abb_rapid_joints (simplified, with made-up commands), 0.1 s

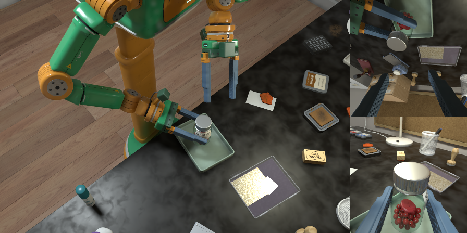R joints 165 122 130 113 -89 -31 -56, 341 -136 82, 85 42 -30, 44 -90 0, 51. L joints 89 13 -96 125 -135 72 -81, 343 -93 212, 47 -47 -74, 44 86 -26, 65. Torso joints 855. Camera 567 -512 843, -36 40 -85, 74 67 0
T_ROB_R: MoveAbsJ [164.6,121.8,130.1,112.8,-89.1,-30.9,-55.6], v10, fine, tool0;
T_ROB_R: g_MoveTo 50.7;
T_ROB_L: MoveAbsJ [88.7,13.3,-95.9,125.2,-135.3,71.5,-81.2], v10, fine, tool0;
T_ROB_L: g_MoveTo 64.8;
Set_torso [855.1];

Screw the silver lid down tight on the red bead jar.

T_ROB_R: MoveAbsJ [166.4,124.5,128.2,107.3,-94.9,-31.1,-50.1], v300, fine, tool0;
T_ROB_R: g_MoveTo 38.5;
